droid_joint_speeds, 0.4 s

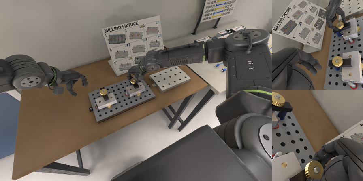R joints 95 59 -118 107 63 -33 36, 533 -230 90, 0 0 -100, 89 45 0, 26, tips 12 21 104, 21 59 105, 4 59 105, -8 34 52, -17 33 48. L joints 113 35 -120 111 84 -35 29, 504 40 200, 1 0 -100, -63 78 0, 44, tips 12 -11 104, 20 -68 105, 5 -68 106, -8 -34 56, -18 -33 50. Torso joints 774. Base. Camera 121 -35 587, 55 -28 -79, -45 -89 0

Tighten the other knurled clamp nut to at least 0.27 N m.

[-0.07, -0.03, 0.09, 0.15, -0.52, -0.41, 0.96, 0.86, 0.001, 0.002, -0.001, -0.001, -0.003, 0.000, 0.001, -0.002, 0.000, -0.001, 0.000, -0.003, -0.001, 0.000, -0.005, 0.01, 0.00, 0.01, 0.00, 0.02, -0.01, -0.01, 0.45, 0.000, 0.000, 0.000, 0.000, 0.000, 0.000, 0.000, 0.000, 0.000, 0.000, 0.000, 0.000, 0.000, 0.000, 0.000, -0.006, 0.000, 0.000, 0.000]
